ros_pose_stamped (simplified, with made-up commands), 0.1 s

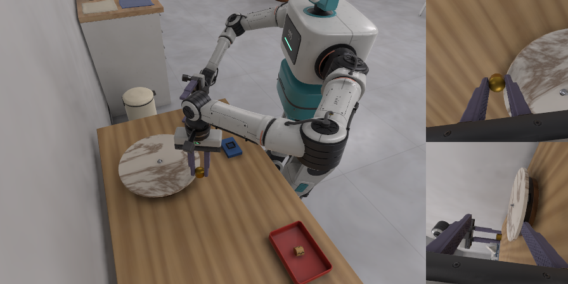R 516 56 119, 34 94 0, 0 0 -100, 100. L 454 343 92, 1 0 -100, 99 -11 1, 31. Base. Camera 423 869 746, -1 -71 -71, -100 2 0
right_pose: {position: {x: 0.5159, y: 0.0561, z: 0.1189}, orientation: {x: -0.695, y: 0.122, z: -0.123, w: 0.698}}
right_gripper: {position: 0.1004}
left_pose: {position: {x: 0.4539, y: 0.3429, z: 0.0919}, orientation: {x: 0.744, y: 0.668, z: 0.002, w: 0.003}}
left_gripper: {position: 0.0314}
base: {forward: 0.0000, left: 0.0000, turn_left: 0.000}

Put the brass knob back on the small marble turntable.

right_pose: {position: {x: 0.5162, y: 0.0559, z: 0.1187}, orientation: {x: -0.695, y: 0.122, z: -0.123, w: 0.698}}
left_pose: {position: {x: 0.4979, y: 0.3188, z: 0.1007}, orientation: {x: 0.650, y: 0.760, z: 0.003, w: 0.002}}
left_gripper: {position: 0.0003}
base: {forward: -0.0001, left: 0.0000, turn_left: 0.000}
